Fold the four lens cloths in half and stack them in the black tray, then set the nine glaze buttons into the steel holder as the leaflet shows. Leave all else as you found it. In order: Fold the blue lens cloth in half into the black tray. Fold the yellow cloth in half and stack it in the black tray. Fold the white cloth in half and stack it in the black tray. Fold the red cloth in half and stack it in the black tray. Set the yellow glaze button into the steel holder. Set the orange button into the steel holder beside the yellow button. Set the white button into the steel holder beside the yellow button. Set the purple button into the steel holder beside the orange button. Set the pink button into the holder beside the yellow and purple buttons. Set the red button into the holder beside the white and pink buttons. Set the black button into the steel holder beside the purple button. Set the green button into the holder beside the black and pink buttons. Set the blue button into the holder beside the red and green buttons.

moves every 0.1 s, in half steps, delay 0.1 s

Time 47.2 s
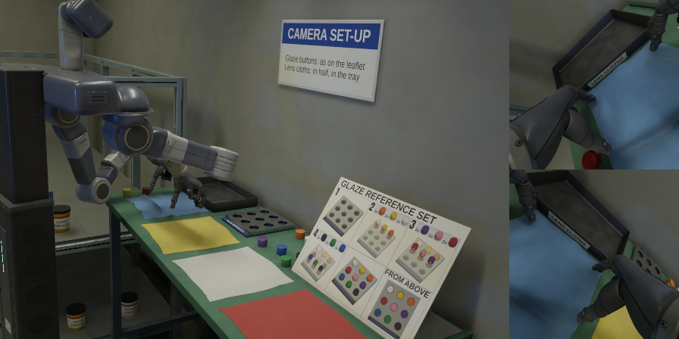C515 R446648667490599495581511558089t515496625i524597627m506603626r491540566l479539559e480589594 L418648711491599493412489454091t516507624i524404627m506397626r491460566l479461559e368633646

R484504489507504495500t500513502i500499500m500492500r500500498l500500499 L486502490501496492500t500483502i500501500m500508500r499500498l500500498
R484504489508504497500t500502500i500500499m500496500r499500500l500500501 L486504488501496492500t500497500i500497498m500504500r500500501l500499500
R484502489507504495500t500501499i500503498m500495500l500500501 L488502488501496492500t500499499i500496498m500504500r500500501
R484502489505504495500m500497500r500500501 L488502488501496492500i500494498m500503500
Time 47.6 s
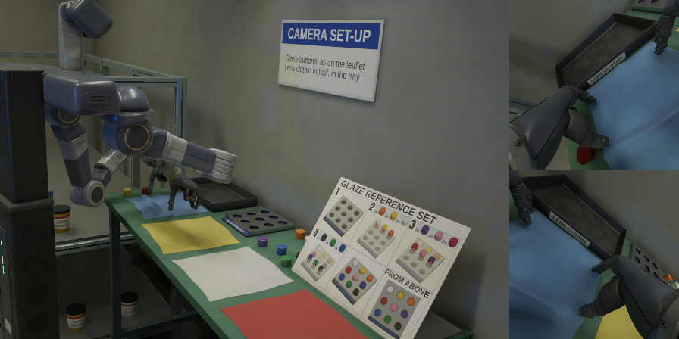C515 R443649665493600501583505556081t515500625i523594628m506598626r490540565l479539560e479591594 L416649708498600493413495452081t515500625i523406628m506402626r490460566l478461559e364634642

R484502489506504497500t500501499i501499498m500496500e493502507 L486502488503496493500t500499500i501500498m500505500
R484504489507504495500t500503500i501500499m500498500 L486502488503496493500i501502498m500505500
R484502489507504495500t500515501i500499500m500493500r500500498l500500498 L486504488501496492500t500487501i500498500m500505500r500500498l501500499
R483502487508504497500t500503500i500503499m500496500r500500501l500500499 L486504488501496492500t499501500i500492499m500501500r500500499l501500500
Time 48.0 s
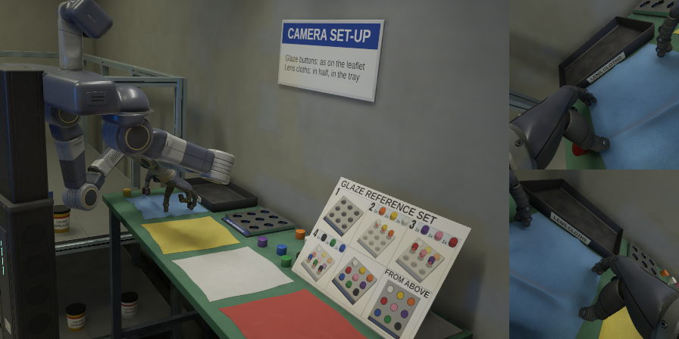C515 R439649663497600506585499553074t515504625i524595627m506593626r490540565l478539560e478592595 L413649706504600494414500449075t516497625i524406627m506408625r490460566l479460559e360636637

R486504488506504497500i500498499m500497500r500500501 L488504490501496494500t499499499i500500499m500502500r500500501
R491508494t500504500i500501500m500496500r500500501 L495506493i500506499r500500501
R497510496t501523498i499493501m500488498r500500498l501500498 L497508496
Rt500498500i500499499m500501500r499500500l501500501 Lt501492500i500499500m500505499
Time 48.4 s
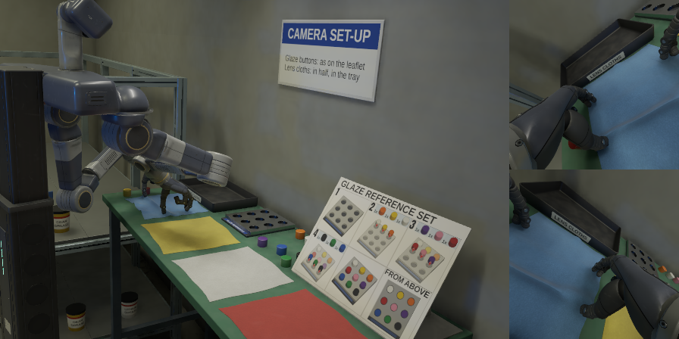C515 R438651662498600508585497552061t515514625i523594627m506585625r490540566l479539559e476593596 L412651705506600495415503447072t515496624i524408626m506410625r490460566l479460560e358636634

Ri500497498r500500501 Lt502474498i499507501m500514498r500500498l500500498
Ri501500499m500507501r500500501 L500500498t500502500i500504499m500499500r499500500l500501500
Rm500502500 Lr500500501
Ri500499500 Lt499518500i501498499
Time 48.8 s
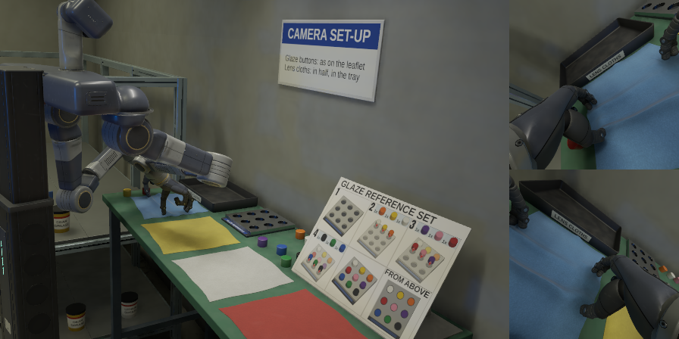C515 R438651662498600508585497552070t515505625i524590626m506590626r490540566l479539560e476594596 L412651705506600495415503447063t515491625i523412625m506413625r490460566l479461559e357636634

L500500498t500507500
L500504498t500501500
L500506498
L500506498t500499500i500499500m500499500
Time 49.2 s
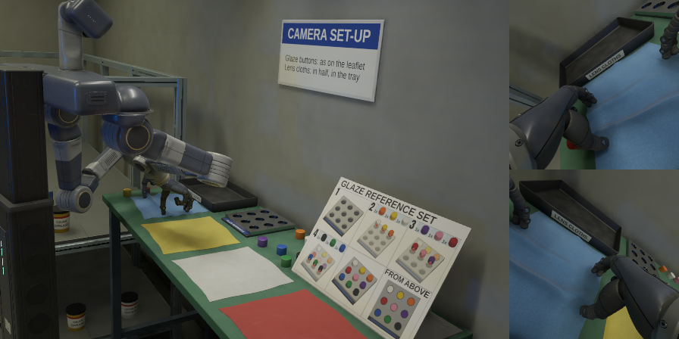C515 R438651662498600508585497552070t515504625i524590625m506590625r490540566l479539560e476594596 L412652705506600495415503447072t515497624i524410625m506410625r490460566l479461560e357636634

L499504496
L497502496t500501500m500499500
L495502497t500502500i500498500m500498500
L495504495t501502500i500499500m500499500
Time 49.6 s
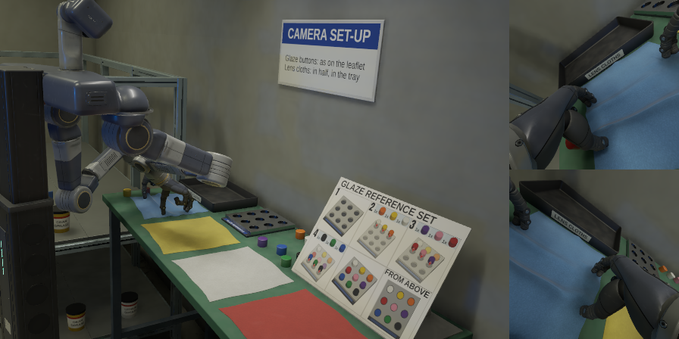C515 R438651662498600508585497552070t515504625i524590625m506590625r490540566l479539560e476594596 L412652705506600495415503447073t515497624i524409625m506409625r490460566l479461560e357636634

L493504493t501505500i500497500m500497500
L491504494500500498500t501504500i499500500m500499500
L491504494t501510499i500496500m500496500
L491504494t501509499i499500500m500499500
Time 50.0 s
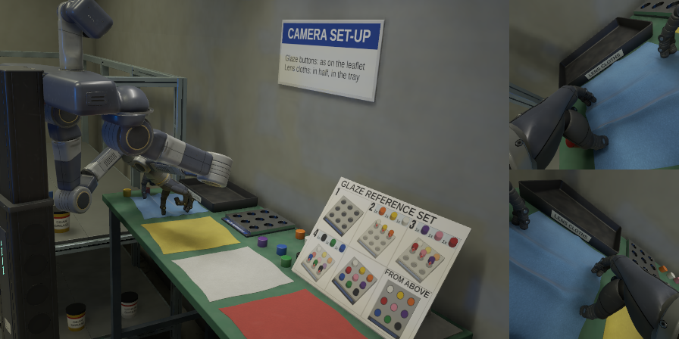C515 R438651662498600508585497552070t515504625i524590625m506590625r490540566l479539560e476594596 L411652705507600495415503447074t515496625i524407625m506407625r490460566l479461560e356637633

L491504494t501515498i500496500m500496500
L491504494t501511499i500499500m500499500
L493504493t500512498i500496500m500496500
L493504495t500509498i500498500
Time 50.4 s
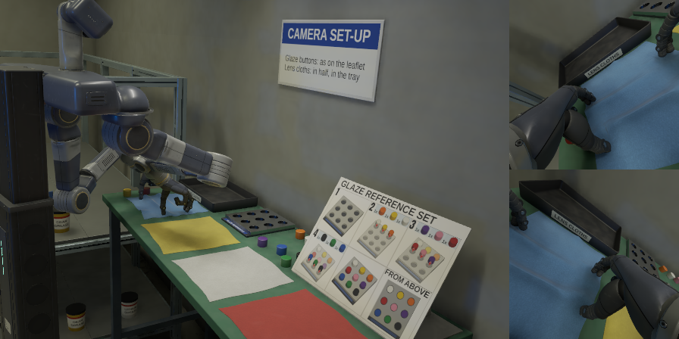C515 R438651662498600508585497552070t515504625i524590625m506590625r490540566l479539560e476594596 L410652704507600495415503447088t516506624i523403625m506404625r490460566l479461560e356637632

Lm500498500
L495502497t500505499
hold
Lt499501500
Lt499500500
R500494498 L497498496t499499500
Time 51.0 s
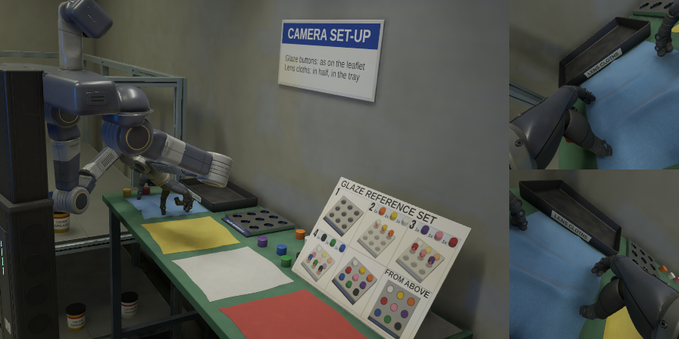C515 R438651662498600508585497552070t515504625i524590625m506590625r490540566l479539560e476594596 L409652704507600495415503447093t516510624i523402625m506402625r490460566l479461560e355637632

R500486498 L497490496t499498500
R502482500 L502480502
R502484502t500499500i500499500m500499500 L509472506t500497501i500501500m500501500
R504488501t500503500i500495500m500495500 L514476510t500489501i500509500m500509500
